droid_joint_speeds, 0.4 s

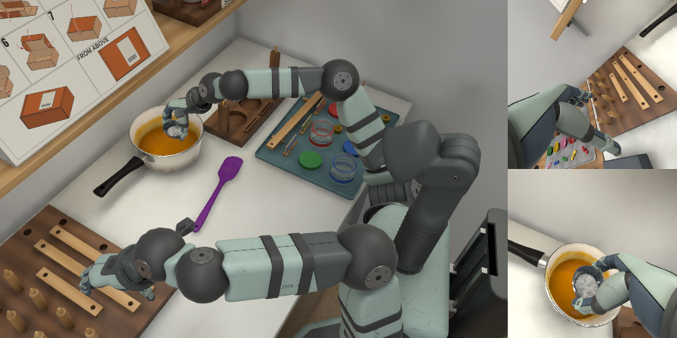R joints 143 23 35 77 51 -19 2, 634 -255 125, 14 26 -96, 82 -57 -3, 50, tips 13 9 104, 20 72 105, 5 71 105, -9 35 47. L joints 168 -15 -34 86 -49 -42 23, 513 231 250, 0 0 -100, -100 0 0, 81, tips 13 10 103, 18 -89 104, 3 -89 105, -11 -90 102. Torso joints 557. Base. Camera 225 520 971, 16 -64 -76, -96 -28 3

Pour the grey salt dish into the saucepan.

[0.00, 0.13, 0.06, 0.02, -0.06, 0.01, 0.11, 0.56, 0.000, 0.000, 0.000, 0.000, 0.000, 0.000, 0.000, 0.000, 0.000, 0.000, 0.000, 0.000, 0.00, 0.00, 0.00, 0.00, 0.00, 0.00, 0.00, 0.00, 0.000, 0.000, 0.000, 0.000, 0.000, 0.000, 0.000, 0.000, 0.000, 0.000, 0.000, 0.000, 0.000, 0.000, 0.000, 0.000]
